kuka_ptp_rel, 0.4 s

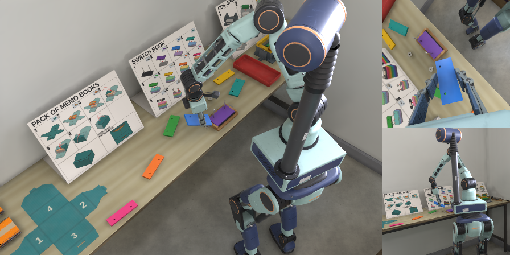R joints -26 28 29 119 -41 49 2, 342 260 138, 17 -23 -96, -97 12 -20, 53. Torso joints 384. Base. Camera -588 758 1292, 59 -29 -76, -45 -89 -1

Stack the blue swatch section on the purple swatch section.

PTP_REL {A1 -3.20, A2 5.13, A3 -1.10, A4 0.15, A5 -7.09, A6 11.72, A7 -13.24}
GRIP(41.9)
